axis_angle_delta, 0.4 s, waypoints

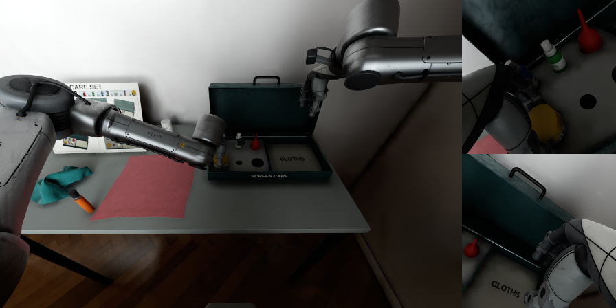R 620 -240 280, 0 0 -100, 100 -9 0, 49, tips 13 18 134, 26 83 135, 7 83 135, -11 43 71. L 624 39 63, 0 0 -100, -100 -1 0, 52, tips 12 -9 134, 26 -78 136, 7 -78 136, -11 -47 60. Base. Head 0 42. Camera 140 -2 524, 74 0 -67, 0 -100 0

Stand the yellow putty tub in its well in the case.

right position: 0.0 -5.7 -0.1; rotation: -0.83 0.39 -0.40 0.2; gripper: 4.9; thumb: 0.0 -0.1 0.0; index: 0.0 -0.1 0.0; middle: 0.0 -0.1 0.0; ring: 0.0 0.1 0.0
left position: 0.4 1.0 2.0; rotation: -0.20 0.97 0.14 0.2; gripper: 6.3; thumb: -0.1 0.5 0.0; index: -0.1 -0.9 0.0; middle: 0.0 -0.7 -0.1; ring: 0.0 0.1 0.3
base: 0.0 0.0 0.0
head: 0.0 -0.1
